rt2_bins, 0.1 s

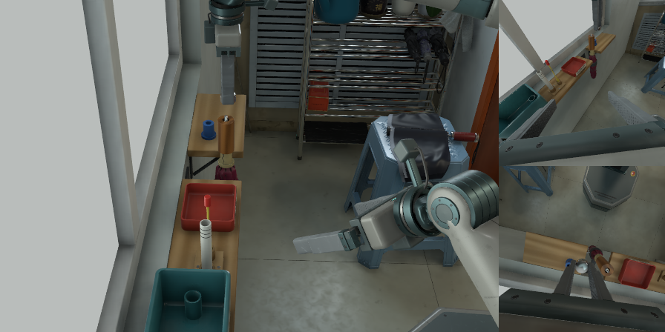R 728 -103 135, 0 1 -100, -15 99 0, 30. L 516 292 143, 54 -50 -67, -71 -71 -4, 128. Camera 598 1040 831, 6 -79 -61, -100 -8 2

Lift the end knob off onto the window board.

0 129 114 120 128 128 101 255 128 128 128 128 128 128 0
